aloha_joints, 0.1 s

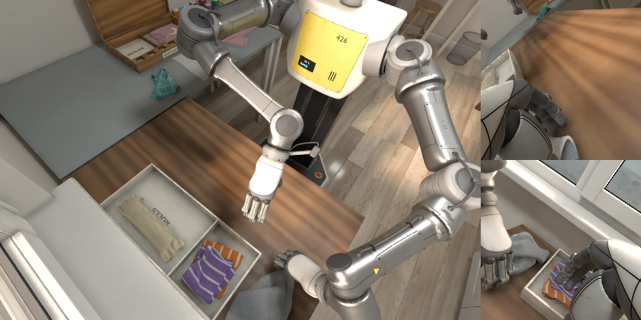R joints 96 24 -93 102 48 -68 105, 641 157 169, 6 12 -99, 98 17 8, 59, tips 12 13 134, 25 88 135, 6 89 135, -12 89 131. L joints 64 55 -66 67 122 -74 -83, 682 324 21, 0 0 -100, 13 99 0, 57, tips 13 -14 134, 25 -87 135, 6 -87 135, -11 -88 131. Torso joints 681. Base. Camera 905 241 774, -46 -32 -83, -64 77 6
[1.113, 0.968, -1.148, 1.170, 2.121, -1.285, -1.444, 0.55, 0.013, -0.014, 0.134, 0.025, -0.087, 0.135, 0.006, -0.087, 0.135, -0.011, -0.088, 0.131, 1.670, 0.421, -1.616, 1.787, 0.835, -1.182, 1.829, 0.57, 0.012, 0.013, 0.134, 0.025, 0.088, 0.135, 0.006, 0.089, 0.135, -0.012, 0.089, 0.131, 0.681, 0.000, 0.000, 0.000]

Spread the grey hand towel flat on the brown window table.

[1.108, 0.954, -1.148, 1.154, 2.114, -1.288, -1.460, 0.55, 0.013, -0.014, 0.134, 0.025, -0.087, 0.135, 0.006, -0.087, 0.135, -0.011, -0.088, 0.131, 1.670, 0.420, -1.616, 1.786, 0.835, -1.181, 1.829, 0.57, 0.013, 0.013, 0.134, 0.025, 0.088, 0.135, 0.006, 0.089, 0.135, -0.012, 0.089, 0.131, 0.681, 0.000, 0.000, 0.000]
